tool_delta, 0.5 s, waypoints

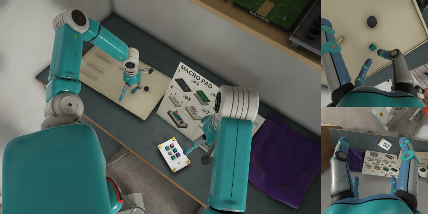R 163 686 269, 0 100 0, -26 0 97, 126, tips 0 -73 123, 72 0 123, 0 72 123, -72 0 123. L -88 1162 747, -1 100 0, 84 1 -55, 21, tips 0 17 123, 96 0 108, 0 -17 123, -94 0 111. Base. Camera 1245, 3 88 48, 100 -4 0

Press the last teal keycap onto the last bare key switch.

R500500500 L503498509500500500501t500500500i500500500m500500499r497500497
